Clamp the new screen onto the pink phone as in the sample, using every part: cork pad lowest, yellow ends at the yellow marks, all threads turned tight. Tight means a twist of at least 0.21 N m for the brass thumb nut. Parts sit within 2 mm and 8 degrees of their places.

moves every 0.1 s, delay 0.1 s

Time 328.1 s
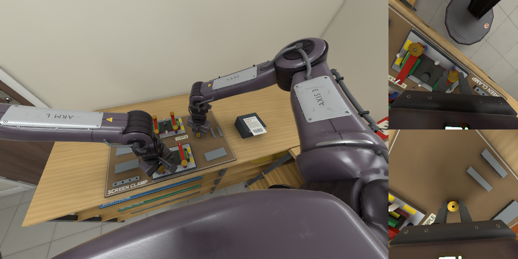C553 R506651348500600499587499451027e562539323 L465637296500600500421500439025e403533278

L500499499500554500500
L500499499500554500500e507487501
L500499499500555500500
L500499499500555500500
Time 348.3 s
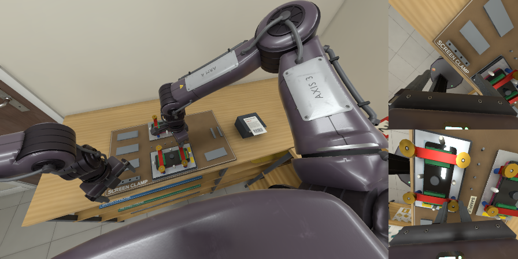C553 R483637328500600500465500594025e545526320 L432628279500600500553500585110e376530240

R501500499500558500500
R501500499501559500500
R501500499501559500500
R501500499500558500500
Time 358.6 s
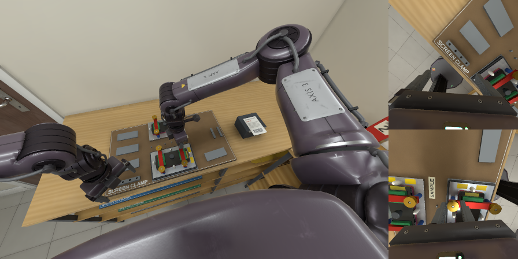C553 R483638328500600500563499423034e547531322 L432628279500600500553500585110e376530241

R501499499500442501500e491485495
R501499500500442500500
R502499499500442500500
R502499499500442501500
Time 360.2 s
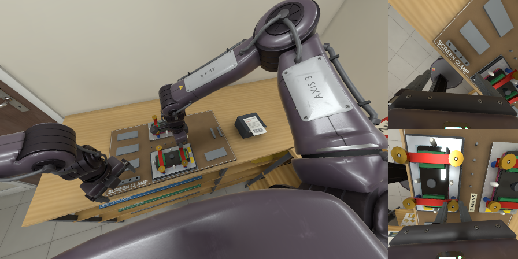C553 R483638328501600500459500591025e543523319 L432628279500600500553500585110e376530240

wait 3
R502499498500516500500
R502499498500533500500
R502499498500544500500
R501499498500551500500
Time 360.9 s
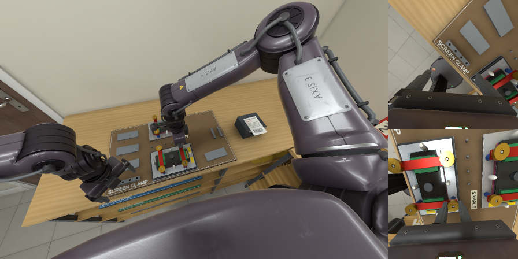C553 R483637328501600500491500600025e546527320 L432628279500600500553500585110e376530240

R501499498500554500500
R501499498500554500500e505514504
R502499498500554500500
R502499498500554500500
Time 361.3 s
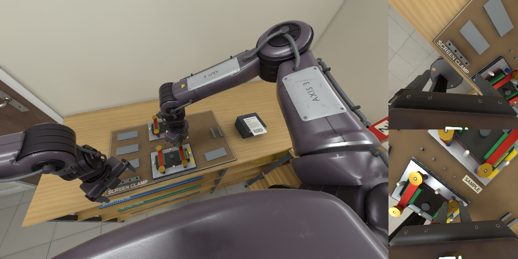C553 R483637327500600500566500575025e549533322 L432628278500600500553500585110e376530240

R502499498500554500500
R502499499500554500500e502512502
R502499499500554500500
R502499499500554500500e500507501
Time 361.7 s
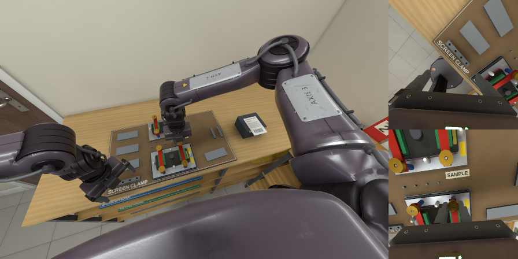C553 R483637327500600499600500503025e551539323 L432628278500600500553500585110e376530240

R502499499500554500500e498503500
R502499498500554500500e498504500
R502499498500553500500e498501500
R502499498500553500500e498501500
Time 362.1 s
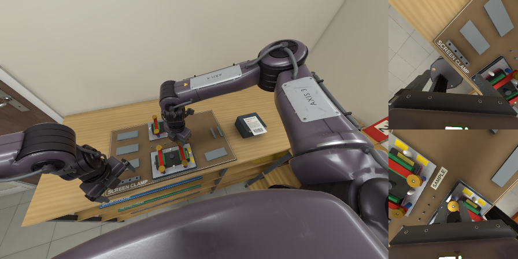C553 R483637328500600500570500428025e552540323 L432628279500600500553500585110e376529240

R502499498500553500500e498500500
R502499498500553500500
R502499498500553500500e498501500
R502499498500552500500e499500500
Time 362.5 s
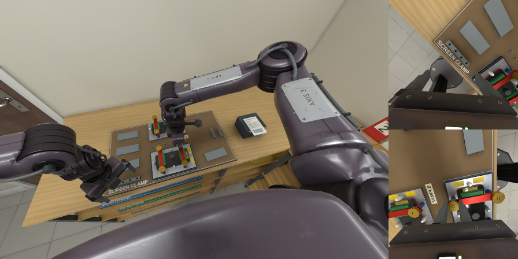C553 R483638328500600500495500400025e552541323 L432628278500600500553500585110e376530240

R502499498500545500500e498502500
R502499498499537500500e498498500
R502499498499528500500
R502499498500520500500
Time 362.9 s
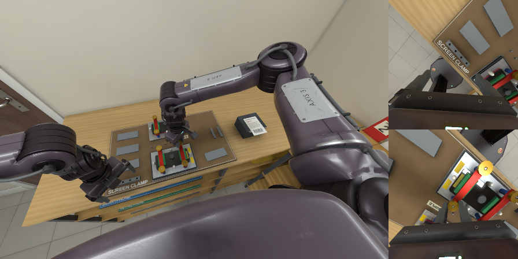C553 R483638328500600500438500422026e552541324 L432629279500600500553500585110e376530241

R501499499500511500500
hold
hold
hold
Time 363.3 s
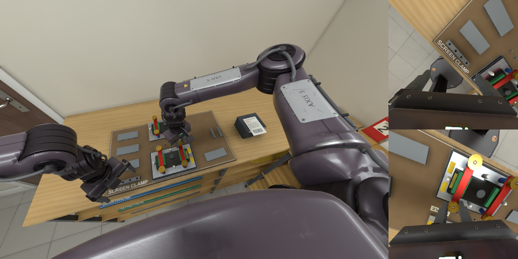C553 R483638328500600500428500431027e551542324 L432629279500600500553500585110e376530241

hold
R501500499500501500510
R501500499500501500508
hold
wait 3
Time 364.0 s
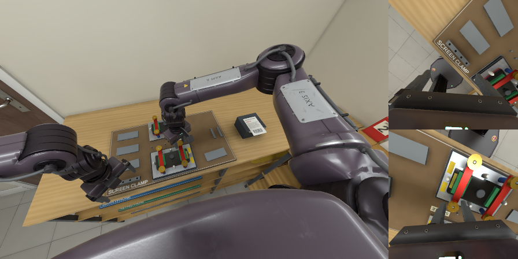C553 R483638328500600500428500431036e551542324 L432629279500600500553500585110e376530241

R501498499
R501497499
R502493499e500493499
R502486499
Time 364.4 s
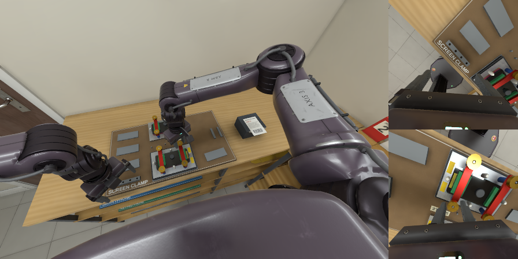C553 R483638327500600500428500431035e552540324 L432629279500600500553500585110e376530241

R507479499e507485498
R517473497e515474495
R532470494500500500540e531475493
R547470491500500500540e546477489
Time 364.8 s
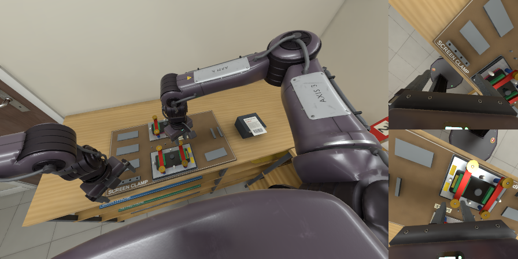C553 R488627327500600500428500431035e560531321 L432628279500600500553500585110e377530241

R553475490500500500540e550477484
R550483491500500500540e547485483
R538491492500500500540e535496487
R522498495500500500540e519499492
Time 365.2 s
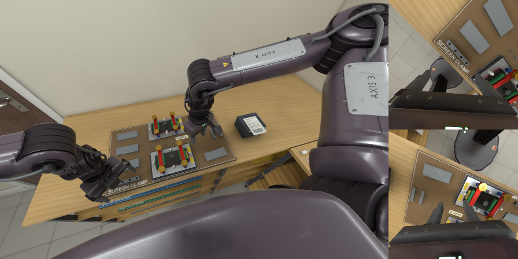C553 R510618323499600501427500431070e580524315 L432628279500600500553500585110e375530241

R509501498499500499540e507502498
R502500499e500502501
R500499499500500500500
hold
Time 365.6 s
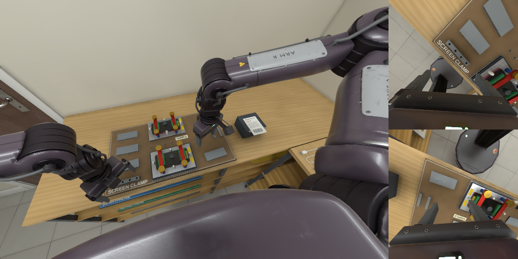C553 R513618322500600500427500431075e583524314 L432628279500600500552500585110e376530241

hold
hold
hold
hold
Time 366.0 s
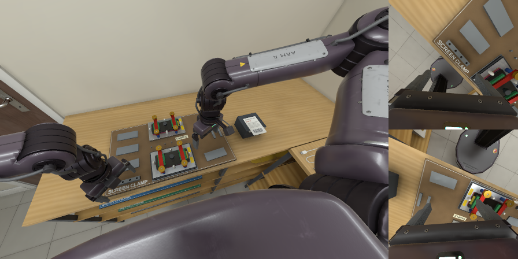C553 R513618322500600500427500431110e582524314 L432628279500600500553500585110e376530241

hold
hold
hold
hold
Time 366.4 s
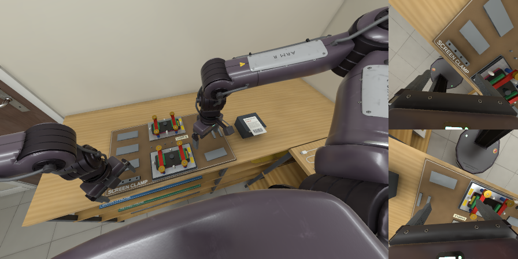C553 R513618322500600500427500431110e583524314 L432628279500600500553500585110e376530241

hold
hold
hold
hold
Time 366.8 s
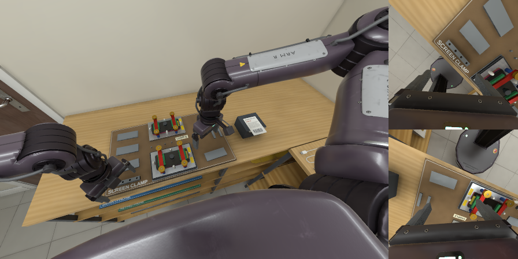C553 R513618322500600500427500431110e582524314 L432628279500600500553500585110e376530241

done
